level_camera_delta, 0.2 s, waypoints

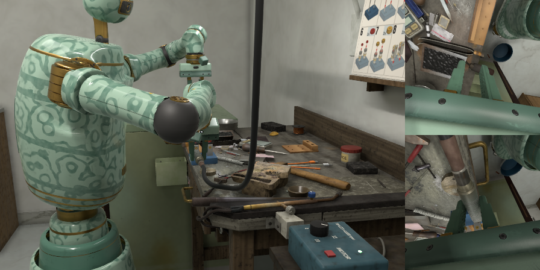R -21 321 1157, -5 91 42, -99 1 -15, 25. L -29 180 1456, -1 100 1, -99 -1 -15, 26. Base. Camera 376, -1 22 98, 100 2 0

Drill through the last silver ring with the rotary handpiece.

R506500507500500500491 L500500500500500500501 B500500500
